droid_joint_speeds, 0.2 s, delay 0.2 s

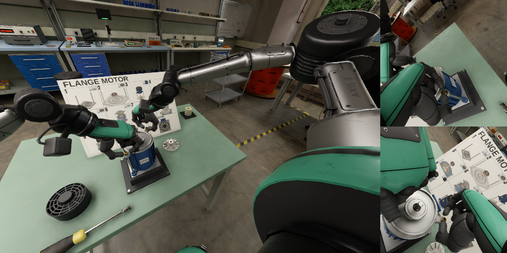R joints -41 133 43 111 96 -34 24, 524 -133 161, -1 -1 -100, 82 58 -2, 6, tips 16 31 106, 18 60 108, 6 44 66, -10 40 58, -22 40 53. L joints 77 29 -64 105 86 -74 -19, 438 -44 162, 1 1 -100, -4 100 1, 5, tips 17 -32 106, 18 -61 108, 6 -43 67, -10 -41 58, -22 -41 52. Torso joints 229. Base. Head -33 32. Camera 137 -49 490, 62 -47 -63, -55 -83 8

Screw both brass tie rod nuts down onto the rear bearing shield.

[-0.76, 0.05, 0.80, -0.72, 1.14, -0.88, -2.43, 0.95, 0.000, 0.000, 0.000, 0.000, 0.000, 0.000, 0.000, 0.001, 0.000, 0.001, -0.001, 0.004, 0.000, 0.002, 0.013, 0.04, 0.00, -0.15, 0.45, -1.10, -0.32, 1.98, 0.96, 0.000, 0.000, 0.000, 0.000, 0.000, 0.000, 0.000, 0.000, 0.000, 0.001, 0.001, 0.006, 0.002, 0.002, 0.008, 0.000, 0.000, 0.000, 0.00, 0.00, 0.00]
